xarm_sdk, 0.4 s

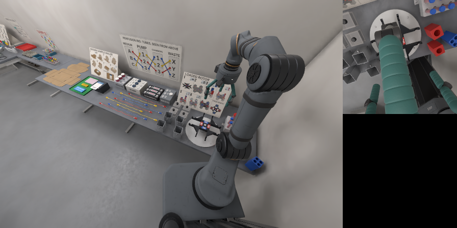R 494 -132 1148, 0 0 -100, -1 -100 0, 127. Base. Camera 14 165 1632, 61 -3 -79, -5 -100 0
arm.set_servo_cartesian([494.0, -132.2, 1147.8, -179.9, 0.0, -0.7])
arm.set_gripper_position(842)
base.move(0.0, 0.0, 0.0)

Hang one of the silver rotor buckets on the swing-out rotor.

arm.set_servo_cartesian([501.7, -80.4, 1091.1, -180.0, 0.1, -8.4])
arm.set_gripper_position(484)
base.move(-0.1, 0.0, 0.0)
